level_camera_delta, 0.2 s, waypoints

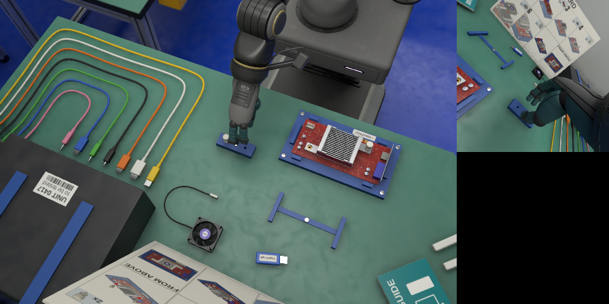R -23 740 395, -1 100 0, -42 0 -91, 21, tips 13 23 104, 20 56 105, 5 57 105. Base. Camera 801, -7 90 43, 100 8 0

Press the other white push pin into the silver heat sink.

R463506504500500500501t500500500i500500500m500500500 B500500500
